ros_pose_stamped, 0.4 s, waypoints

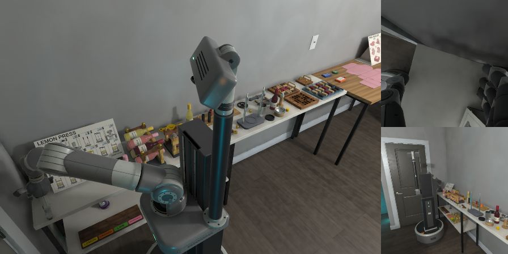R 569 -456 835, 21 4 -98, 25 -97 1, 149, tips 0 -87 176, 30 85 178, 0 85 178, -30 87 177. Base. Camera 273 565 1906, -39 -68 -62, -86 50 -1
pose: {position: {x: 0.5695, y: -0.4563, z: 0.8346}, orientation: {x: -0.986, y: -0.127, z: -0.105, w: 0.007}}
gripper: {position: 0.1486}
thumb: {thumb_x: 0.0000, thumb_y: -0.0872, thumb_z: 0.1762}
index: {index_x: 0.0303, index_y: 0.0851, index_z: 0.1778}
middle: {middle_x: 0.0000, middle_y: 0.0847, middle_z: 0.1780}
ring: {ring_x: -0.0303, ring_y: 0.0873, ring_z: 0.1773}
base: {forward: 0.0000, left: 0.0000, turn_left: 0.000}

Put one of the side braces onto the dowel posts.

pose: {position: {x: 0.5790, y: -0.4140, z: 0.8335}, orientation: {x: -0.986, y: -0.126, z: -0.105, w: 0.013}}
gripper: {position: 0.1488}
thumb: {thumb_x: 0.0000, thumb_y: -0.0870, thumb_z: 0.1763}
index: {index_x: 0.0303, index_y: 0.0847, index_z: 0.1782}
middle: {middle_x: 0.0000, middle_y: 0.0850, middle_z: 0.1779}
ring: {ring_x: -0.0303, ring_y: 0.0815, ring_z: 0.1793}
base: {forward: 0.0001, left: 0.0000, turn_left: 0.000}
